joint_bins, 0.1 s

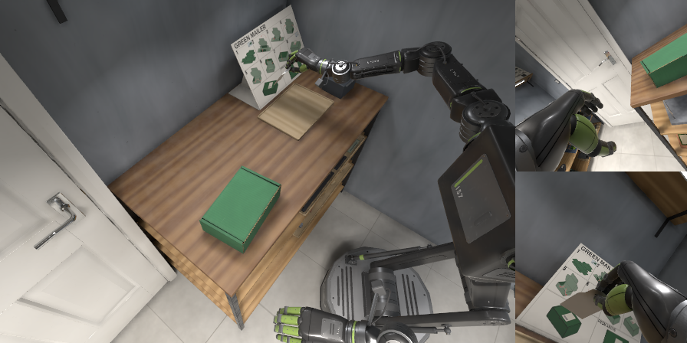R joints 67 83 -84 85 -16 -32 112, 565 -637 1056, 63 -35 -70, 60 -35 72, 0, tips 15 39 123, 21 51 125, 4 52 125, -13 54 121, -28 49 109. L joints 27 76 -38 131 23 -51 61, 476 285 1017, 41 -3 -91, -91 10 -41, 70, tips 15 -5 124, 21 -89 126, 4 -89 125, -12 -90 121, -27 -89 109. Torso joints 467. Base. Camera 553 398 1770, 8 -57 -82, -99 -14 0

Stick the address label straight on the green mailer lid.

128 128 128 128 128 128 128 0 128 128 128 128 128 128 128 128 128 128 128 128 128 128 128 128 128 128 128 128 128 128 185 128 128 128 128 128 128 128 128 128 128 128 128 128 128 128 128 128 128 128
